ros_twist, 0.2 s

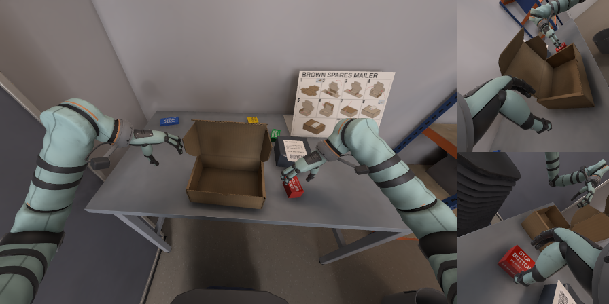R 468 -212 68, 0 0 -100, -13 99 0, 63, tips 12 2 104, 18 77 105, 3 78 105. L 476 190 163, 10 -14 -99, -54 83 -17, 60, tips 13 -3 105, 18 -76 105, 3 -76 105. Base. Head 2 35. Camera 182 3 490, 69 2 -72, 3 -100 -1

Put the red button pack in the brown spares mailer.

right_twist: {linear: {x: -0.001, y: -0.001, z: -0.049}, angular: {x: 0.00, y: 0.00, z: 0.00}}
right_gripper: {position: 0.053}
right_thumb: {thumb_x: 0.000, thumb_y: 0.030, thumb_z: 0.000}
right_index: {index_x: 0.000, index_y: -0.036, index_z: 0.000}
right_middle: {middle_x: 0.000, middle_y: -0.026, middle_z: 0.000}
left_twist: {linear: {x: 0.000, y: 0.000, z: 0.000}, angular: {x: 0.00, y: 0.00, z: 0.00}}
left_gripper: {position: 0.060}
left_thumb: {thumb_x: 0.000, thumb_y: 0.000, thumb_z: 0.000}
left_index: {index_x: 0.000, index_y: 0.000, index_z: 0.000}
left_middle: {middle_x: 0.000, middle_y: 0.000, middle_z: 0.000}
cmd_vel: {linear: {x: 0.000, y: 0.000}, angular: {z: 0.00}}
head: {pan: 0.00, tilt: 0.00}
